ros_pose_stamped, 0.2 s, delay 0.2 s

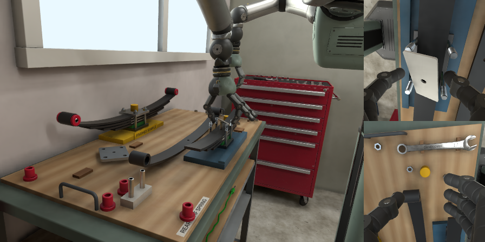R 457 -303 191, -1 -1 -100, -100 0 1, 54, tips 0 -37 145, 23 35 147, 0 35 146, -23 35 146. L 374 97 119, -12 0 -99, 99 1 -12, 53, tips 0 36 145, 23 -102 129, 0 -35 146, -23 -102 129. Base. Camera 150 967 343, 39 -89 -26, -91 -41 5
right_pose: {position: {x: 0.4574, y: -0.3035, z: 0.1910}, orientation: {x: 0.706, y: -0.708, z: 0.002, w: 0.006}}
right_gripper: {position: 0.0539}
right_thumb: {thumb_x: 0.0000, thumb_y: -0.0367, thumb_z: 0.1446}
right_index: {index_x: 0.0230, index_y: 0.0349, index_z: 0.1466}
right_middle: {middle_x: 0.0000, middle_y: 0.0349, middle_z: 0.1465}
right_ring: {ring_x: -0.0230, ring_y: 0.0349, ring_z: 0.1464}
left_pose: {position: {x: 0.3744, y: 0.0969, z: 0.1188}, orientation: {x: -0.704, y: -0.708, z: 0.042, w: 0.040}}
left_gripper: {position: 0.0531}
left_thumb: {thumb_x: 0.0000, thumb_y: 0.0362, thumb_z: 0.1449}
left_index: {index_x: 0.0230, index_y: -0.1024, index_z: 0.1294}
left_middle: {middle_x: 0.0000, middle_y: -0.0346, middle_z: 0.1464}
left_ring: {ring_x: -0.0230, ring_y: -0.1025, ring_z: 0.1294}
base: {forward: 0.0000, left: 0.0000, turn_left: 0.000}

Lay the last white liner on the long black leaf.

right_pose: {position: {x: 0.4575, y: -0.3032, z: 0.1910}, orientation: {x: 0.706, y: -0.708, z: 0.002, w: 0.006}}
right_gripper: {position: 0.0551}
right_thumb: {thumb_x: 0.0000, thumb_y: -0.0372, thumb_z: 0.1447}
right_index: {index_x: 0.0230, index_y: 0.0360, index_z: 0.1466}
right_middle: {middle_x: 0.0000, middle_y: 0.0360, middle_z: 0.1465}
right_ring: {ring_x: -0.0230, ring_y: 0.0360, ring_z: 0.1464}
left_pose: {position: {x: 0.3742, y: 0.0953, z: 0.1181}, orientation: {x: -0.699, y: -0.714, z: -0.001, w: 0.034}}
left_gripper: {position: 0.0544}
left_thumb: {thumb_x: 0.0000, thumb_y: 0.0371, thumb_z: 0.1450}
left_index: {index_x: 0.0230, index_y: -0.1027, index_z: 0.1291}
left_middle: {middle_x: 0.0000, middle_y: -0.0354, middle_z: 0.1465}
left_ring: {ring_x: -0.0230, ring_y: -0.1025, ring_z: 0.1295}
base: {forward: 0.0000, left: -0.0001, turn_left: 0.000}
